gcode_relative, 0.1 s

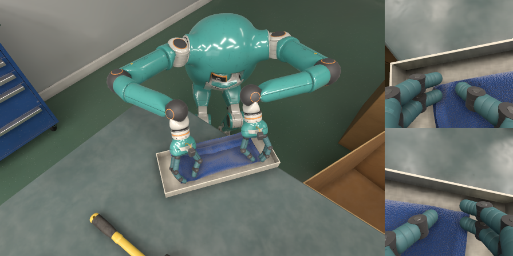R 687 -232 31, 56 9 -83, 39 -91 16, 26, tips 0 -22 146, 12 21 147, -12 21 147. L 636 24 27, 54 13 -83, -1 -99 -16, 15, tips 0 17 144, 12 -16 146, -12 -15 146. Camera 1039 -243 773, -60 5 -80, 9 100 -1

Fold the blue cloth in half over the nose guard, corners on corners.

T1 G91 G1 X0.5 Y0.2 Z-1.1 A0.0 B0.0 C0.0 S26.2
T2 G91 G1 X0.6 Y0.7 Z-1.1 A0.0 B0.0 C0.0 S16.5
